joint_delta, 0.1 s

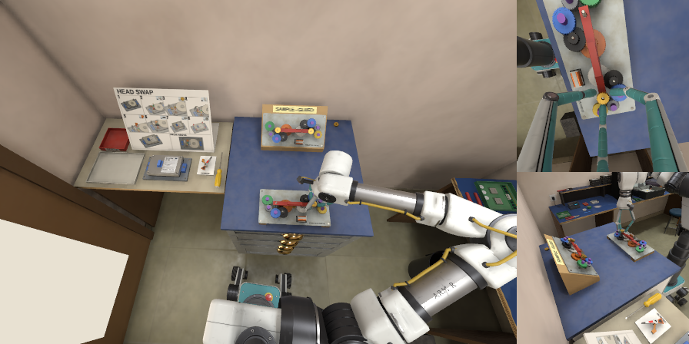R joints 136 49 -123 135 110 -73 112, 445 -173 70, 0 0 -100, 80 -60 0, 30, tips 0 -21 199, 19 11 199, -19 11 199. Torso joints 296. Base. Camera 110 1 908, 47 7 -88, 13 -99 0

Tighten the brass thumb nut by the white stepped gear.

R477510527500493481181501t500500500i500500500m500500500 B500500500
